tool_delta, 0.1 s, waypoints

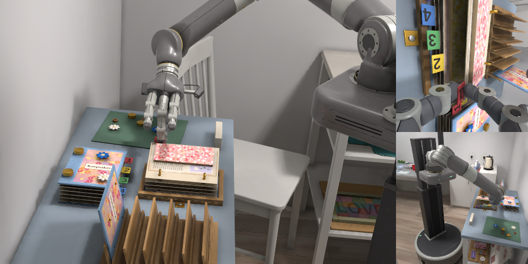R -39 769 1489, -2 66 -75, -4 -75 -65, 2, tips 0 -15 176, 30 95 176, 0 11 178, -30 95 177. Base. Camera 866, 3 45 89, 100 -7 0

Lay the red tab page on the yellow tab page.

R500490504508500500515t500493500i500516491m500509500r500516491 B500500500
